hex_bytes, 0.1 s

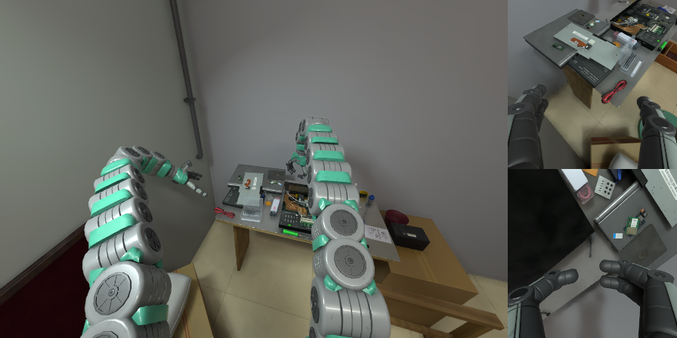R 231 619 858, -7 99 11, -64 -13 76, 27, tips 0 -27 130, 12 17 131, -12 17 131. L -259 589 729, 64 71 29, 41 0 -91, 126, tips 0 75 145, 12 -74 147, -12 -74 147. Camera 750, 0 56 83, 100 0 0

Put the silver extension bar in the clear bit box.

7D18278C582281E793D94800822800800800800800800800800800800800800800000800800800800800800800800800
